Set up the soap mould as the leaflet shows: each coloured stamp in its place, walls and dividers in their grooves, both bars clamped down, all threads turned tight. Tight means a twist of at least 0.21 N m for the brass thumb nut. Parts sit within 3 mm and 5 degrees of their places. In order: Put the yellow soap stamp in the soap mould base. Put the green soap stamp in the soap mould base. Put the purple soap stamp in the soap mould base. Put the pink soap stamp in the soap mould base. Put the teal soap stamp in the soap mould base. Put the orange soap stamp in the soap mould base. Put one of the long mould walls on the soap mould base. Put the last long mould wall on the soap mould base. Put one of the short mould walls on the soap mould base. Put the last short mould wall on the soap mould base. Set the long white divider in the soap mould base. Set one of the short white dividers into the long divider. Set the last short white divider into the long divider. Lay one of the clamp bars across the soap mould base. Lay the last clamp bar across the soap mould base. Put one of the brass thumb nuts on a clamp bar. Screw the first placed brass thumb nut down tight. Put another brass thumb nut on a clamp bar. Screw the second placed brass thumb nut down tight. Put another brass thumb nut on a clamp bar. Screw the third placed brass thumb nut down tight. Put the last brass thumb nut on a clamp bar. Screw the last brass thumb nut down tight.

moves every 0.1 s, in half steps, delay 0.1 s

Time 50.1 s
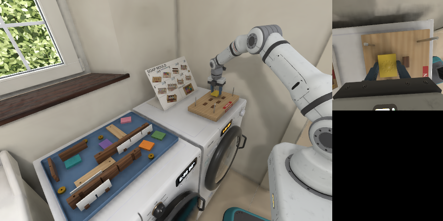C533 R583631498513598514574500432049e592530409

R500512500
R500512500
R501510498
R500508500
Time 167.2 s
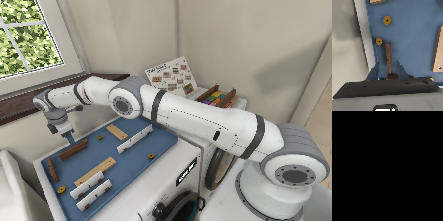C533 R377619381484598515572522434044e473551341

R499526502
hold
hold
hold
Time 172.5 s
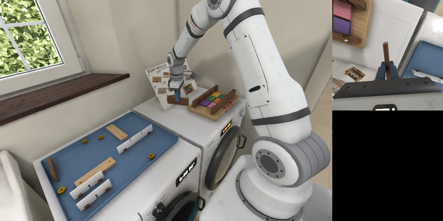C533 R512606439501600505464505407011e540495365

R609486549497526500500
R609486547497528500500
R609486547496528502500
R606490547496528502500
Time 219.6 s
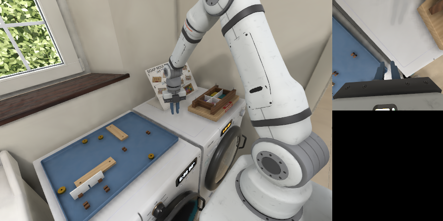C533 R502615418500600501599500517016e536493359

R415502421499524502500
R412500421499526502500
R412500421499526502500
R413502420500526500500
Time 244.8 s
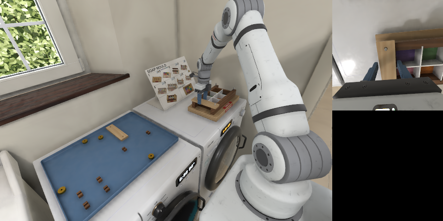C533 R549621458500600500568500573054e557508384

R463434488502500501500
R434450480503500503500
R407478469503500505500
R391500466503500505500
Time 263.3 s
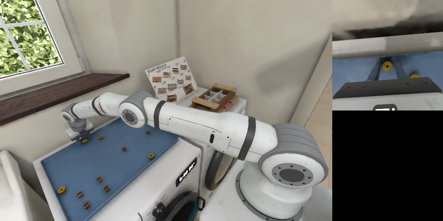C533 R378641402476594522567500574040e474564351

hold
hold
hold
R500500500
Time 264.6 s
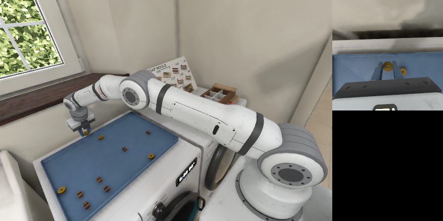C533 R385627405474594521562500578026e478548352

R605474541500470500500
R608478541500470500500
R610478542498468499500
R610480542498468499500
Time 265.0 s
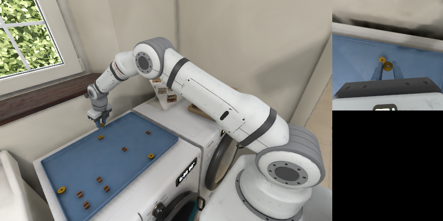C533 R406622413470594514544500590026e491527357

R607482543500468500500
R608480541500468500500
R610480542500468500500
R610480542498468499500
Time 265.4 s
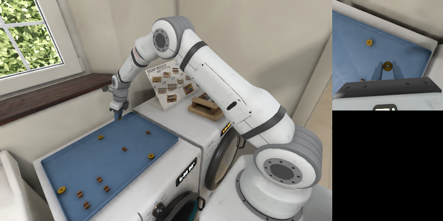C533 R428618421467594507523500597026e504516363

R607480543500468497500
R607480543501468498500
R610482542500468500500
R610480542500468500500
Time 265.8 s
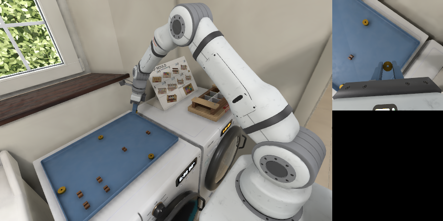C533 R450615430467594500501500600026e516510368

R609480544500468500500
R607480543500470500500
R610482542498470499500
R610480542500468500500
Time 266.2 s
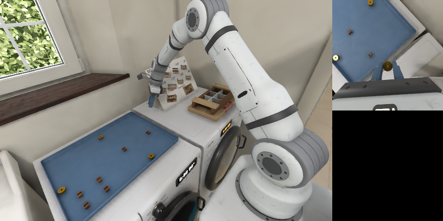C533 R472611438468594493479500598026e528507373

R610480542500468500500
R609480544500468500500
R609480544500468500500
R609482544500468500500
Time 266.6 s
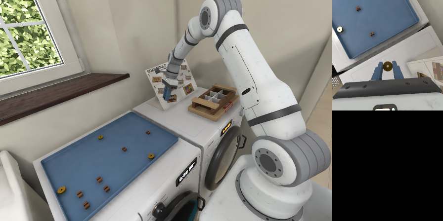C533 R494607447470594486458500591026e538507378

R610482542500470500500
R610482542500470500500
R611480544500468500500
R610482542500468500500
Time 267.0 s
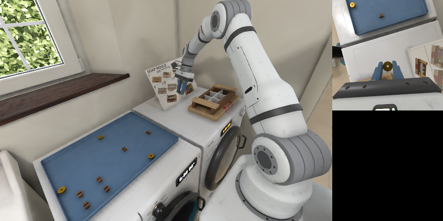C533 R517603456474594480439500579026e548509383

R604486543500470500500
R589502536501474498500
R568518527501480498500
R537534515
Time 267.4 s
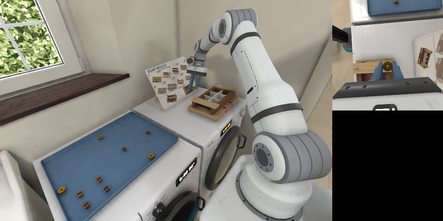C533 R537602463478595475424500566026e557515390

R513538506
R503528500
R500510500500500500500
hold
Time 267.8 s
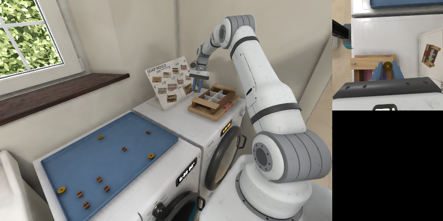C533 R540608465479595475423500564026e558520393

hold
hold
R498512499
R498526499
R497534500
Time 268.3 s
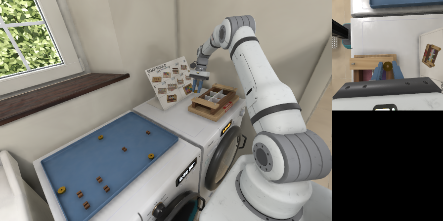C533 R540610465479595475423500563026e558520393

R499530502
R499524502
R500518500
R500514500
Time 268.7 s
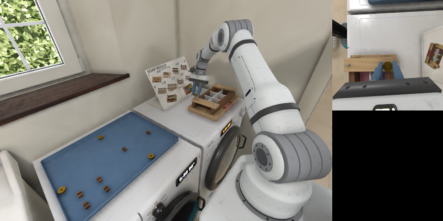C533 R539615465479595475423500564026e558523395

R500512500
R500514500
R500514500
hold
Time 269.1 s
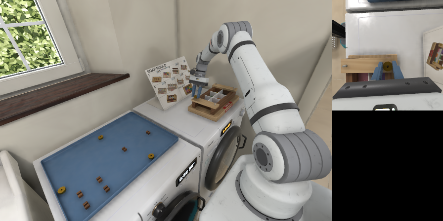C533 R539618465479594474423500563027e558524396

R502504501
hold
hold
R502502501
R502500501500500500510
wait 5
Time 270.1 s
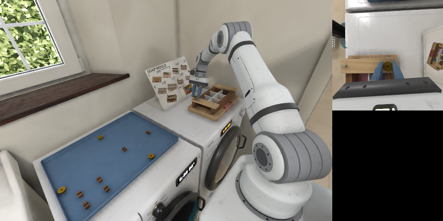C533 R539618465479594475423500563029e558524396

hold
hold
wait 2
R500500500505500497500
R500500500510500490500
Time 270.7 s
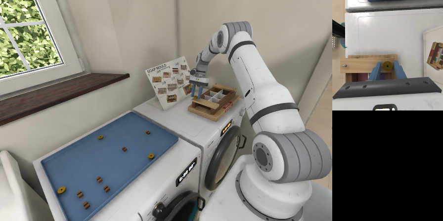C533 R540619465479595475423500564036e558524396

R500500500517500485500
R502500501522500482500
R503502503526498480500
R502500501525498479500
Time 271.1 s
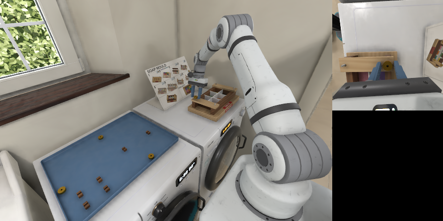C533 R540619465489599487423500564036e556519392

R502500501520500485500
R500500503513500490500
R502500501507500495500
R500498500503500497500
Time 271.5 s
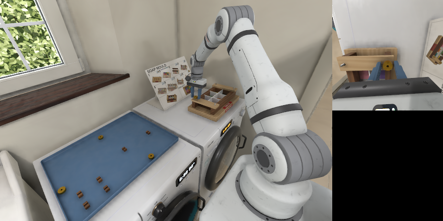C533 R540619466499600499422500563036e553513387

hold
R500500500500500500464
hold
hold
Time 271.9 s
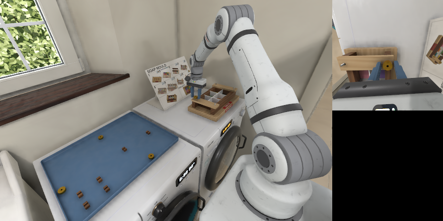C533 R540619466500600500422500563036e552513387

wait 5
R500502500
R500504500
hold
hold
R500504500500546500500
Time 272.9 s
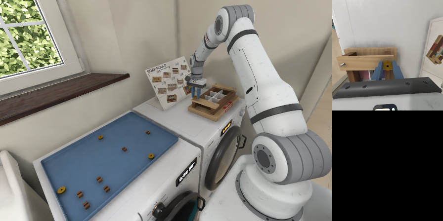C533 R540619466500600500422500563026e552513387

R500504500501590498500
R500504500500614497500
R501504498498616499500
R501504498498616499500
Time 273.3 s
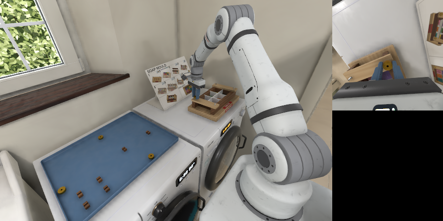C533 R540619466500600500461500592026e552513387

R501504498498616499500
R501504498498616499500
R501504498498618499500
R501504498498618499500
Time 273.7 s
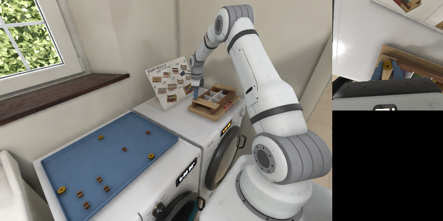C533 R540619466500600500539500592026e552513387

R501504498498616499500
R501504498498616499500
R501504498498616499500
R501504498498616499500
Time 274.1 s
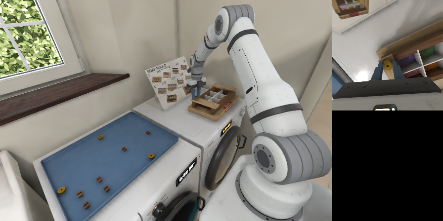C533 R540619466500600500594500535026e552513387

R501504498498616499500
R500504497498618499500
R500504497500618497500
R500504497500616497500
